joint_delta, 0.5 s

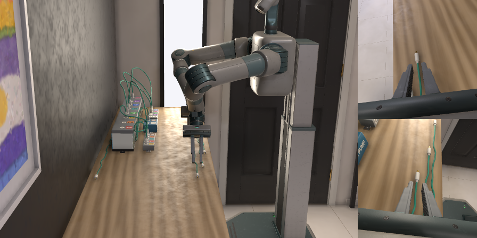R joints 82 9 -120 109 81 -101 16, 434 -147 57, 0 -63 -77, -100 1 0, 22. L joints 88 37 -132 124 65 -95 5, 430 365 57, 0 62 -78, 100 -1 0, 22. Torso joints 780. Base. Camera 536 2262 827, -1 -96 -29, -100 1 1

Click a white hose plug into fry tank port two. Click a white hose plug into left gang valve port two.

R482509465479482492492500 L474500473461470487496500 B500500500
